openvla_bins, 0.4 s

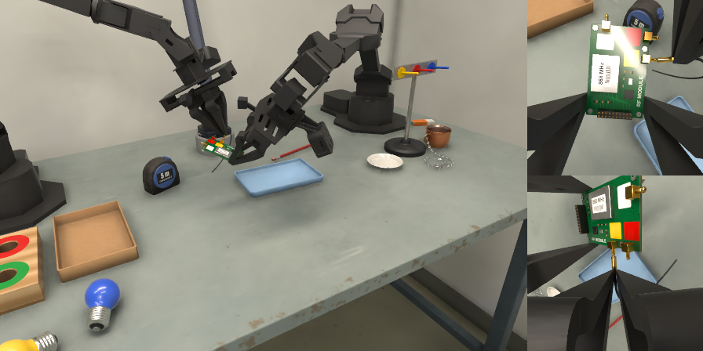R -76 -87 735, 48 79 38, -85 31 43, 2. L -44 -38 699, -58 61 54, 20 -53 82, 44. Camera 394, -4 -89 -45

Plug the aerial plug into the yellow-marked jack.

128 128 128 129 128 128 0 131 128 130 143 117 114 131
